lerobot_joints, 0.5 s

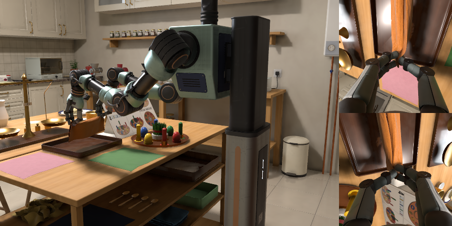R joints 46 -14 64 -8 -87 5, 715 -102 913, 39 8 -92, 92 1 39, 0, tips 0 -5 142, 12 6 145, -12 7 144. L joints 46 -15 64 -9 -86 7, 714 96 912, 39 -8 -92, -92 -1 -39, 0, tips 0 14 145, 12 0 147, -12 -3 146. Torso joints 691. Base. Camera -486 1128 1226, 53 -83 -18, -84 -53 0
{"right_j1.pos": 46.3, "right_j2.pos": -13.8, "right_j3.pos": 63.6, "right_j4.pos": -8.0, "right_j5.pos": -86.7, "right_j6.pos": 5.4, "right_grip.pos": 0, "right_thumb_x.pos": 0.0, "right_thumb_y.pos": -5.3, "right_thumb_z.pos": 142.1, "right_index_x.pos": 11.5, "right_index_y.pos": 6.3, "right_index_z.pos": 144.6, "right_middle_x.pos": -11.5, "right_middle_y.pos": 7.4, "right_middle_z.pos": 144.4, "left_j1.pos": 46.1, "left_j2.pos": -14.5, "left_j3.pos": 63.5, "left_j4.pos": -8.6, "left_j5.pos": -86.4, "left_j6.pos": 6.6, "left_grip.pos": 0, "left_thumb_x.pos": 0.0, "left_thumb_y.pos": 13.9, "left_thumb_z.pos": 145.0, "left_index_x.pos": 11.5, "left_index_y.pos": -0.5, "left_index_z.pos": 146.7, "left_middle_x.pos": -11.5, "left_middle_y.pos": -2.7, "left_middle_z.pos": 145.5, "t1.pos": 691.3, "forward.pos": 0.0, "left.pos": 0.0, "turn_left.pos": 0.0}

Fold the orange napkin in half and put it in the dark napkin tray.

{"right_j1.pos": 49.1, "right_j2.pos": -12.7, "right_j3.pos": 55.4, "right_j4.pos": -6.8, "right_j5.pos": -76.4, "right_j6.pos": 5.9, "right_grip.pos": 0, "right_thumb_x.pos": 0.0, "right_thumb_y.pos": 10.6, "right_thumb_z.pos": 133.0, "right_index_x.pos": 11.5, "right_index_y.pos": -7.5, "right_index_z.pos": 138.1, "right_middle_x.pos": -11.5, "right_middle_y.pos": -5.5, "right_middle_z.pos": 138.4, "left_j1.pos": 48.9, "left_j2.pos": -13.4, "left_j3.pos": 55.5, "left_j4.pos": -7.8, "left_j5.pos": -76.5, "left_j6.pos": 7.1, "left_grip.pos": 0, "left_thumb_x.pos": 0.0, "left_thumb_y.pos": -9.7, "left_thumb_z.pos": 133.0, "left_index_x.pos": 11.5, "left_index_y.pos": 18.6, "left_index_z.pos": 135.8, "left_middle_x.pos": -11.5, "left_middle_y.pos": 13.2, "left_middle_z.pos": 136.6, "t1.pos": 691.3, "forward.pos": -0.2, "left.pos": 0.2, "turn_left.pos": 0.0}
